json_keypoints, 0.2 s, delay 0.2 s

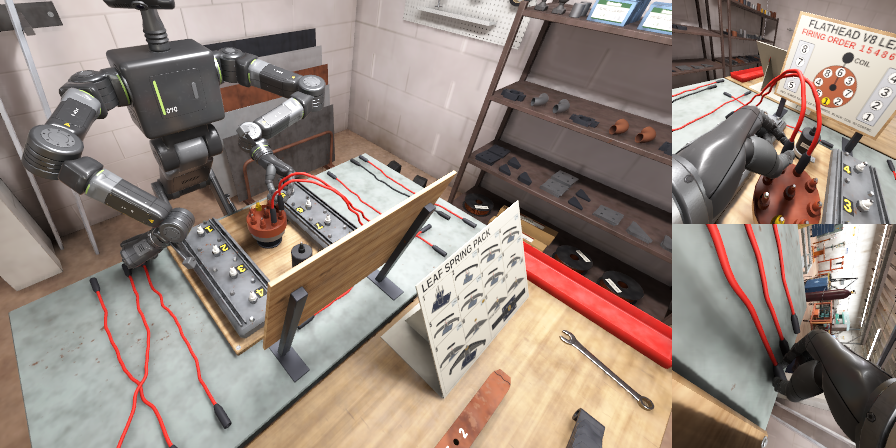R 387 -331 15, -64 -3 -77, 5 -100 1, 7, tips 15 31 124, 15 62 126, 6 43 74, -10 40 66, -21 39 59. L 577 43 186, 62 -50 -61, -69 -71 -12, 2, tips 16 -35 123, 16 -59 124, 7 -45 63, -10 -43 56, -22 -42 51. Base. Camera 1202 -326 764, -53 50 -68, 66 75 5
{"right": {"points": [462.9, -326.6, 108.0, 386.0, -317.4, 15.4, 387.3, -344.1, 15.6], "thumb": [15.1, 30.9, 124.1], "index": [15.3, 61.8, 125.6], "middle": [5.8, 43.4, 73.9], "ring": [-9.8, 39.9, 65.7], "little": [-20.9, 39.3, 59.2]}, "left": {"points": [503.4, 103.2, 258.8, 569.8, 35.2, 184.7, 585.0, 50.8, 187.3], "thumb": [16.5, -35.1, 122.6], "index": [15.8, -59.3, 124.5], "middle": [6.9, -44.7, 63.1], "ring": [-10.2, -42.6, 56.1], "little": [-21.8, -42.0, 51.0]}, "base": [0.0, 0.0, 0.000]}

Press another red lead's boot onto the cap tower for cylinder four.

{"right": {"points": [464.7, -327.3, 106.2, 387.8, -321.4, 13.8, 388.8, -341.4, 13.9], "thumb": [17.1, 55.4, 115.5], "index": [19.6, 36.1, 115.7], "middle": [5.8, 43.4, 72.1], "ring": [-9.8, 39.9, 62.7], "little": [-20.9, 39.3, 56.2]}, "left": {"points": [504.0, 99.1, 240.1, 569.2, 32.1, 164.2, 583.2, 46.3, 166.3], "thumb": [19.7, -65.6, 107.8], "index": [22.8, -27.9, 107.5], "middle": [6.8, -44.8, 63.1], "ring": [-10.5, -42.1, 55.7], "little": [-21.1, -41.1, 51.6]}, "base": [0.0, -0.1, -0.001]}
